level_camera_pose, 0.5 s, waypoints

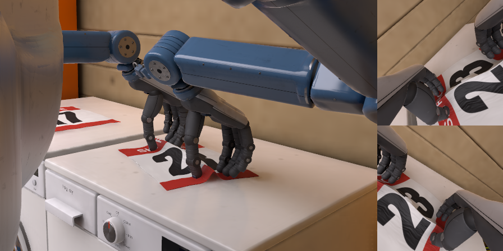R 63 327 968, 0 100 0, 86 1 52, 47, tips 21 29 177, 30 97 178, 6 97 178, -18 97 173, -39 101 155. L -49 327 1160, -1 100 1, -85 0 -52, 45, tips 21 -31 177, 30 -98 178, 6 -97 178, -17 -97 173, -39 -102 155. Camera 349, 1 23 97, 100 -4 0
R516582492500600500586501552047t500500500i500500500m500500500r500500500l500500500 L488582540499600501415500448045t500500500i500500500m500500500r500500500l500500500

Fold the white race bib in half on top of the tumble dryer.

R516583492500600500586500552000t503534492i499481496m500489498r500491500l500490500 L487583540498600501415499448020t502477496i500511498m500507499r500508500l500509500
